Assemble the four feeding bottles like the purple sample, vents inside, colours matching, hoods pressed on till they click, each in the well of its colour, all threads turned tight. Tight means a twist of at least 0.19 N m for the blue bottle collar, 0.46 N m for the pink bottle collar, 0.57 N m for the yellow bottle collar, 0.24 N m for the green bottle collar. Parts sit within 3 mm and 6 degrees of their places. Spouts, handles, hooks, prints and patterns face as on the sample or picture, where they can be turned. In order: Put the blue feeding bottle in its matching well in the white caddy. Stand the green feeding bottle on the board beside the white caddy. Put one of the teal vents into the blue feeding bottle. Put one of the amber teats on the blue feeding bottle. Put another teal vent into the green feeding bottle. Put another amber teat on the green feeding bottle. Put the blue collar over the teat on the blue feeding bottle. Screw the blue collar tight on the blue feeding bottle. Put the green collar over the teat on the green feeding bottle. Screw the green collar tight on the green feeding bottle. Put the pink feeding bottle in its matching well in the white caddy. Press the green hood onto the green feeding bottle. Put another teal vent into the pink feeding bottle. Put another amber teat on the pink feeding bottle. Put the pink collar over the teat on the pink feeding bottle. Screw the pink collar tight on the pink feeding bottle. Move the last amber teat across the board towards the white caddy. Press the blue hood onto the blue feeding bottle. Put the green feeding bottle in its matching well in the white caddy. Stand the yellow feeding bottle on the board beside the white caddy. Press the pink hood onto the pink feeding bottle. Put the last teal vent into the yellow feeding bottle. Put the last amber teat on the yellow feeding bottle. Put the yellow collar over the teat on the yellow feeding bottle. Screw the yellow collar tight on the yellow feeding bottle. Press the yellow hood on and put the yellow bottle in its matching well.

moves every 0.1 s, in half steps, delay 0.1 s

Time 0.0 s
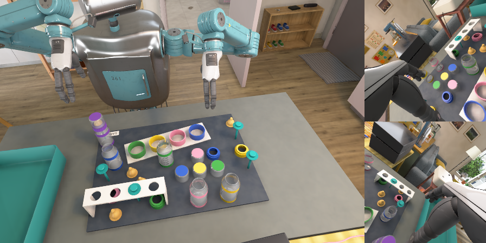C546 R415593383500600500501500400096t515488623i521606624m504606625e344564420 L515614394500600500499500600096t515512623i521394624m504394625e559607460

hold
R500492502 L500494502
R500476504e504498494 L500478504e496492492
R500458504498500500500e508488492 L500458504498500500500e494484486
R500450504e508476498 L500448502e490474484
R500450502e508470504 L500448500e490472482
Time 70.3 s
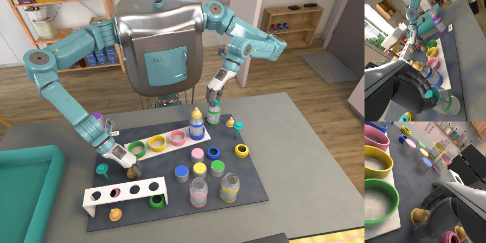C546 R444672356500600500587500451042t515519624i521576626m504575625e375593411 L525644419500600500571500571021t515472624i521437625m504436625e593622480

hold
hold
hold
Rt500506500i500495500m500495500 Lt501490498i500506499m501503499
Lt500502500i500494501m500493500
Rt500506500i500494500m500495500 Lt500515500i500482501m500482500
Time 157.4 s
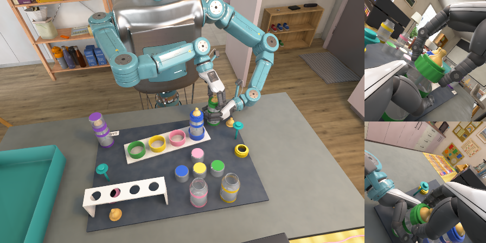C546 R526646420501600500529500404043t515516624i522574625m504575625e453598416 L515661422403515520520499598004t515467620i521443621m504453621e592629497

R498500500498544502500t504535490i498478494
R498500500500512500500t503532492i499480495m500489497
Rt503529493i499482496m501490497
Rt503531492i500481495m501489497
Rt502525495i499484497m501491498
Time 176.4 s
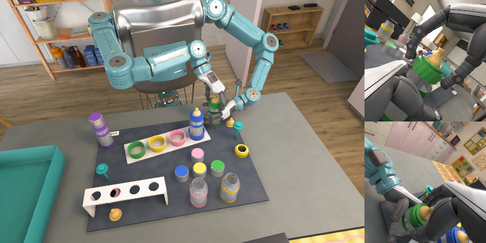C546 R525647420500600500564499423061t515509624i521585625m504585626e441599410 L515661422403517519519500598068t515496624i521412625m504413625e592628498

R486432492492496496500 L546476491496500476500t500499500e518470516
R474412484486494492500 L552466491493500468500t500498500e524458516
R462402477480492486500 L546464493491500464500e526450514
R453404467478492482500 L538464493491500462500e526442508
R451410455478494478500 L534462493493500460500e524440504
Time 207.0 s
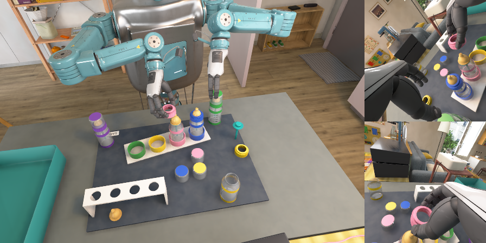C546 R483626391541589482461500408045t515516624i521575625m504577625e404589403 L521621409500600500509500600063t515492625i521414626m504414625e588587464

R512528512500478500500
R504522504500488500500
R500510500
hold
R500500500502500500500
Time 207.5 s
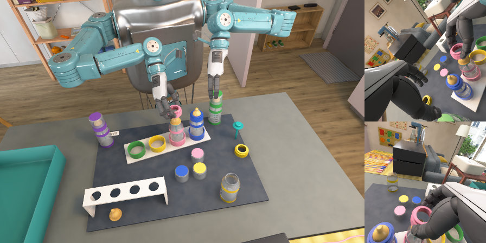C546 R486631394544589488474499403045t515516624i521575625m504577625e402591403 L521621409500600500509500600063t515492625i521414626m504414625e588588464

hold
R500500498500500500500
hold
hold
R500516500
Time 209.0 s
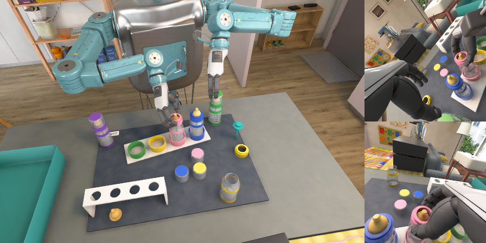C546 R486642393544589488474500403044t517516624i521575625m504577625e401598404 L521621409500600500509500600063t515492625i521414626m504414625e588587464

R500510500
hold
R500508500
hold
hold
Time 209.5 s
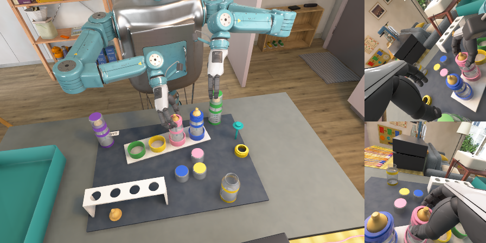C546 R486643393544589488474500403045t514516624i521575625m504576625e402598404 L521621409500600500509500600063t515492625i521414626m504414625e588587464

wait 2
Rt500506500i500497500m500498500
Rt501500500i500499500m500499500
Rt500499500i500501500m500501500
Rt500499500i500502500m500502500
Rt500499500i500503500m500503500
Rt500498500i500503500m500503500
Rt500492500i500510500m500508500
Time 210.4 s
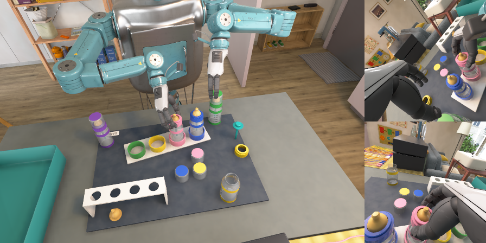C546 R486643393544589488474500403051t514513625i521578625m504579625e402598404 L521621409500600500509500600063t515492625i521414626m504414625e588587464

Rt500488500i500514500m500513500
Rt501489500i500513500m500512500
Rt501494500
hold
hold
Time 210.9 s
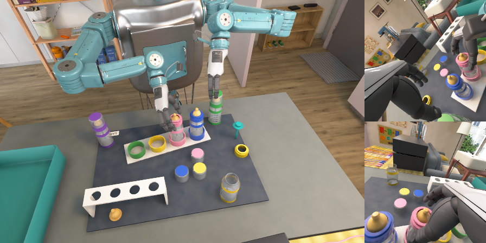C546 R486643393544589488474500403077t515501625i522592626m504593625e402598404 L521621409500600500509500600063t515492625i521414626m504414625e588587464

R496492500
R488478502
R482458504500498496500
R478442506500494492500
R478454502500488484500 L492500496
R482488498498482476500 L480502490500498500500
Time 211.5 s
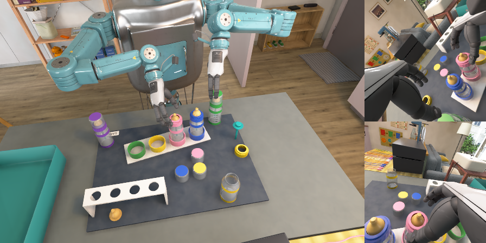C546 R482633394548587489477500403077t515501625i522592626m504593625e393594405 L521621409500600500509500600063t515492625i521414626m504414625e588587464

R484526494497478470500e413532532 L456504479
R484548492497476468500 L429504465500494500500
R484558492497476468500 L411506458500494500500
R484564492497478466500 L403506454500494500500
R492562494497480466500 L403510454500492500500
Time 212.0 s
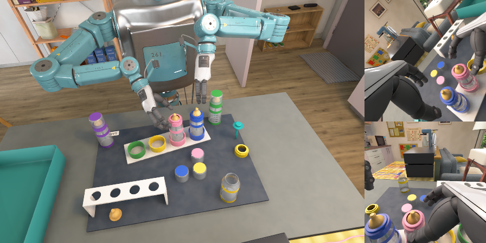C546 R479641393570571499497501400077t515501625i522592626m504593625e372606416 L505622402500600500505500600063t515492625i521414626m504414625e572587448

R502558496499484464500 L405518456498492500500e409498444
R514550498501490462500 L425524465498494500500
R526544502501496462500 L454528479498496500500
R534536503503498462500 L480522490500498502500
R538534505503500462500 L494510496
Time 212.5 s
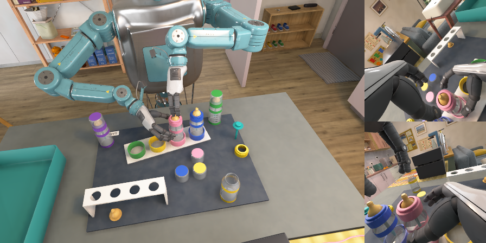C546 R483654393589545507507500400077t515501625i522592626m504593625e369624426 L486627393501600500499500600063t515492625i521414626m504414625e555588439

R538532505503500464500e531604559
R540530505501500470500e541602565
R538526503502502478500e545586561
R536520503502502484500e547568553
R526512502502502488500
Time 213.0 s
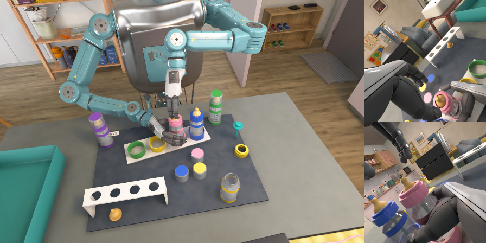C546 R493660394598519507508500400077t515501625i522593626m504593625e379646441 L485628393500600500499500600063t515492625i521414626m504414625e556589439

R512506500
L500502500
hold
hold
R502498500t500501500i500498500m500497500 L500510502
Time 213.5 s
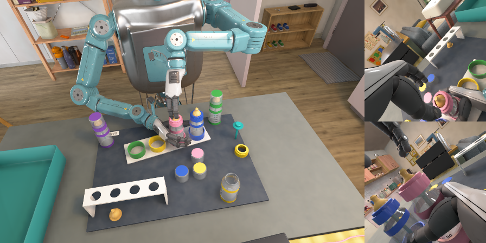C546 R496661394599516507507500400077t515501625i522593626m504593625e381649443 L485628393500600500499500600063t515492625i521414626m504414625e556589439

R504498500t500504500i500496500m500495500 L502522502
Ri500496500m500495500 L502538502
Rt500504500i500495500m500495500 L500548502
Rt500504500i500495500m500495500 L500552502
Ri500495500m500495500 L500548500498498500500
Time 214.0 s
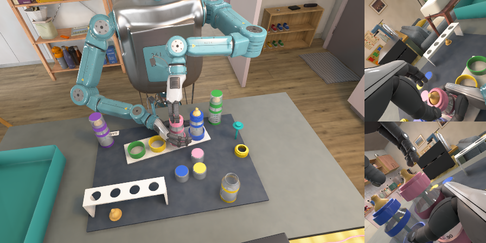C546 R496661394599516507507500400067t515505625i521587626m504587625e382649443 L486636394500600500499500600063t515492625i521414626m504414625e556595439

Rt500504500i500495500m500495500 L500536500e498512500
Ri500495500m500495500 L498524500500500500500
Rt500504500i500495500m500495500
Rt500504500i500495500m500495500 L500504500
Rt500504500i500495500m500495500
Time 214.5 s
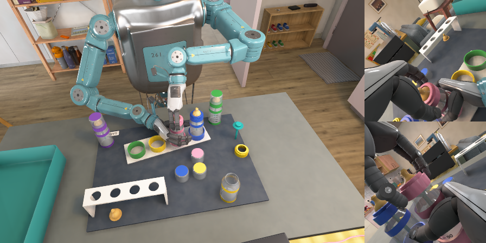C546 R496661394599516507507500400055t515510625i521580626m504579625e382649443 L485643394500600500499500600063t515492625i521414626m504414625e556597440

Rt500504500i500495500m500495500
Rt500504500i500495500m500495500
Rt500504500i500495500m500495500
Rt500499500i500494500m500495500
Ri500495500m500495500
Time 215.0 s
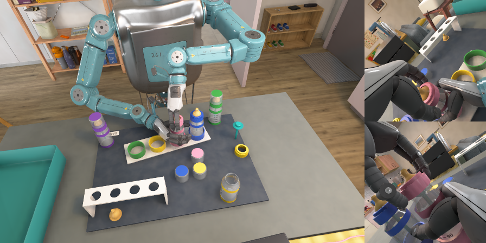C546 R496661394599516507507500400042t516515625i521572626m504572625e382649443 L485643394500600500499500600063t515492625i521414626m504414625e556597440

Ri500494500m500495500
Ri500494500m500495500
Ri500494500m500495500
Ri500494500m500495500 Lm500502500
Ri500499500m500495500 Lt500496500i500503500m500505500
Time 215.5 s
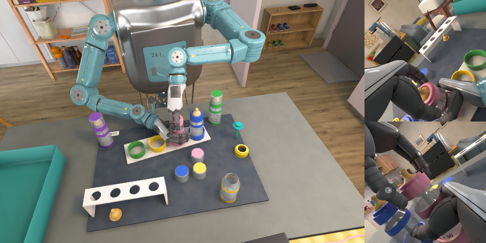C546 R496661394599516507507500400036t515512625i521564626m504564625e382649443 L485643394500600500499500600063t515492625i521414626m504414625e556597440

Ri500501500m500495500
Rm500495500 Li500503500m500505500
Rm500495500 Lt500496500i500504500m500505500
Rm500495500 Lt500496500i500504500m500505500
Rm500495500 Li500504500m500505500
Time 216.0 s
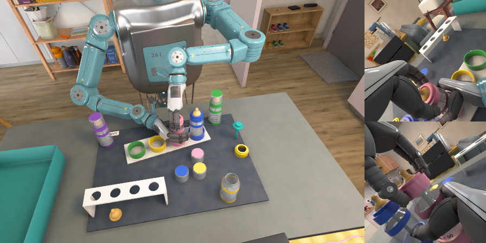C546 R496661394599516507507500400033t515512625i521564626m504557625e382649443 L485643394500600500499500600053t515487625i521419626m504421625e556597440

Rm500495500 Lt500496500i500505500m500505500
Rt500518498i499490497m500497498 Lt500501500i500505500m500499500
Rt502535492i499479492m501493495 Li500506500m500499500
Rt504544485i498474488m501490493 Li500506500
R500500500t504535487 Lt500495499i500504499m500502499
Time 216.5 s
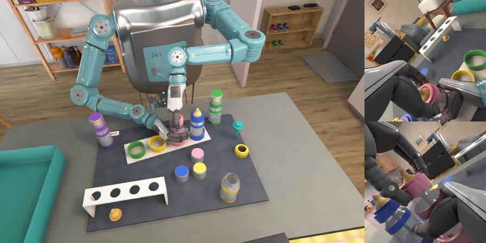C546 R496661394599515507507500400011t515526623i521556623m505549622e382649443 L485643394500600500499500600049t515487625i521425626m504423625e556597440

Lt501479496i500512497m500507498
Ri496486495 Lt503464491i500519494m500512497
Rt503530489i496486495 L502502498500502500500t503459488i499523493m500512497
Rt504531488i497485494 L500502500500536500500i499524493
Ri499482492 L500502502500580500500t503461488i499526492m501514496
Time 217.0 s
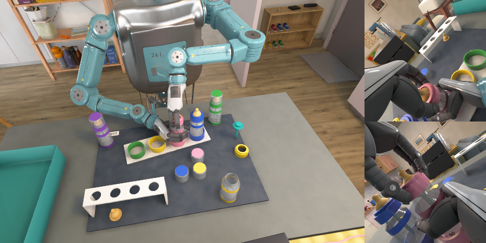C546 R496661394599515507507500400005t515529621i522554622m505544619e382649443 L485644393500600500502500600043t516484624i521427625m504425625e558597440

L502502500500602500500
L502502500500604500500e542486523
L500502500500600500500
L500502500500594500500
Ri499484494m500497498 L502502500500592502500
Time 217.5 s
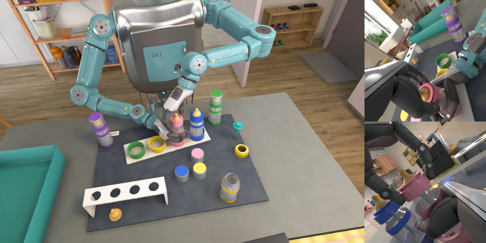C546 R496661394599515507507500400005t516529621i521553621m505544619e382649443 L485644394501600500577499563043t517484624i522428625m504426625e567596445

L502502500500596502500
L500502500500600500500
L500502500500604500500e427506465
L500502500500610500500
L500502500500614500500t501460487
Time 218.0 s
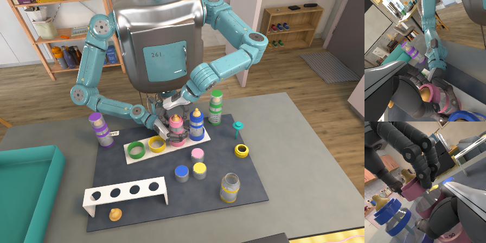C546 R496661394599515507507500400005t516529621i518554621m505543618e382649443 L486644394500600500598500481043t517484624i522427625m504426625e552599438

L500504502500614500500e367470464
L498502502500582500500
L498500500500538500500
Rt503531488m500497498
hold
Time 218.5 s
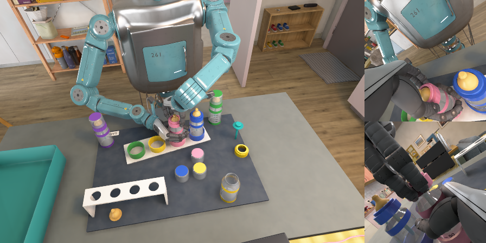C546 R496661394599515507507500400004t516529621i518554621m505543618e382649443 L486644394499600500564500424043t516484624i522428625m504426625e532595434

hold
Lt500473494i499517496m500509498
Lt500494499i500504499m500502499
Lt500501500i500499500m500499500
Rt502530488m500496498 Lt500501500i500499500m500499500
Lt500501500i500498500m500498500
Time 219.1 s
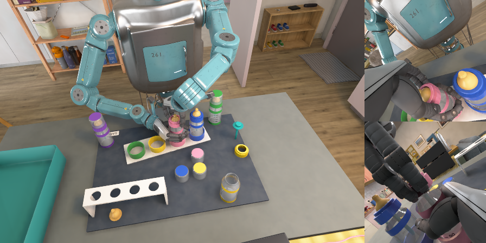C546 R496661394599515507507500400004t515529621i518554621m505542618e382649443 L486644394500600500564500423047t517487624i522426625m504425625e532595434

L500502500t499501500i500498500m500497500
Lt499505500i500493500m500493500
Lt498507500i499491500m500492500
Lt498504500m500494500
Rt503530489m500496497 Lt499500500
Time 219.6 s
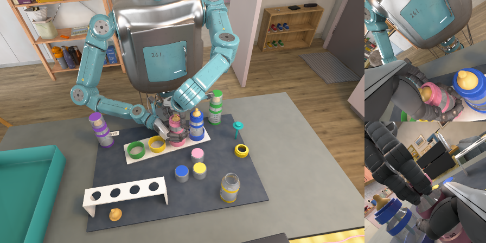C546 R496661394599515507507500400004t514529620i517554621m505542617e382649443 L486644394500600500564500423062t516493624i522417625m504416625e532595434

L500500500500486500500
L500500498500446498500e574504511
Re500504506 L500500498500406498500
L502498500500388500500
Rm500495497 L500498500500386502500
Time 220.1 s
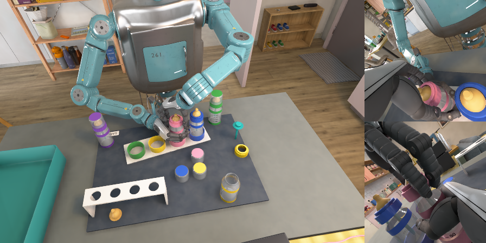C546 R496661394599516507507500400003t514529620i518554621m505541616e382650444 L486644394502600500595498469061t515492624i521416625m504416625e551596438

L498500500500394504500e587476536
L498500498500404502500e561448529
L500498500498412502500
L500500500500418502500
L500500500500422502500e510468508
